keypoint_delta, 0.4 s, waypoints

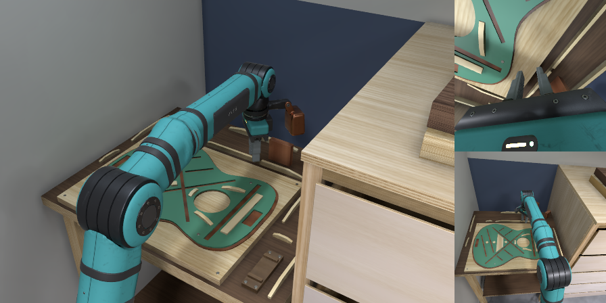R 64 770 1133, 0 100 0, -19 0 98, 27. Camera 822, -1 56 83, 100 2 0

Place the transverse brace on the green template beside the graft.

R524502626474499501524499497
